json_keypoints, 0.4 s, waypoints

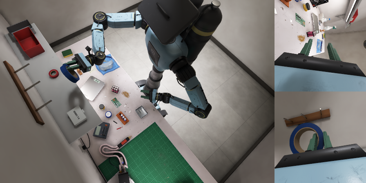R 637 -71 1410, 93 14 34, 15 -99 0, 20. L 195 100 932, 71 -66 -24, -11 -44 89, 52. Camera 585 512 2213, -26 -32 -91, -88 47 8
{"right": {"points": [526.1, -87.8, 1368.9, 634.4, -50.7, 1410.1, 640.4, -90.6, 1410.3]}, "left": {"points": [109.7, 179.1, 959.9, 191.1, 83.9, 963.5, 199.1, 115.3, 899.6]}}

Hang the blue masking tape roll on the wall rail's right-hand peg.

{"right": {"points": [617.5, -126.8, 1471.9, 722.6, -98.8, 1525.4, 726.1, -132.4, 1525.5]}, "left": {"points": [109.6, 179.2, 960.3, 190.9, 84.0, 963.9, 199.0, 115.4, 900.0]}}
